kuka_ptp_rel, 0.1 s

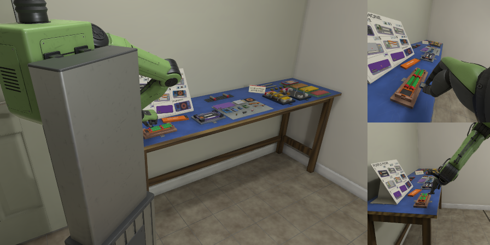R joints -46 59 100 -82 164, 173 -616 103, 24 -41 -88, -54 -81 24, 0, tips 17 35 125, 16 57 126, 6 44 68, -10 41 60. Torso joints 860. Base. Camera -552 423 722, 40 -80 -44, -89 -45 1

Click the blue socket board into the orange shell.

PTP_REL {A1 2.58, A2 -0.98, A3 -2.78, A4 2.34, A5 -1.78}
GRIP(0.0)
